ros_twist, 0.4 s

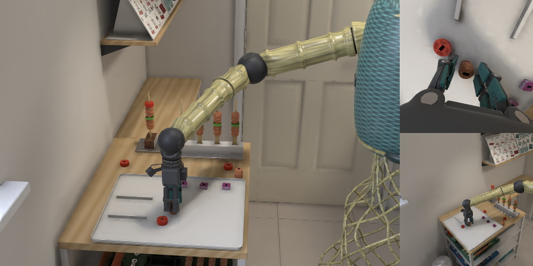R 753 265 48, 0 0 -100, 12 -99 0, 46. Base. Camera 287 1757 1049, 22 -88 -43, -97 -24 0

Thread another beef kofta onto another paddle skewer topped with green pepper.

twist: {linear: {x: 0.000, y: 0.001, z: 0.001}, angular: {x: 0.00, y: 0.00, z: 0.00}}
gripper: {position: 0.023}
cmd_vel: {linear: {x: 0.000, y: 0.000}, angular: {z: 0.000}}
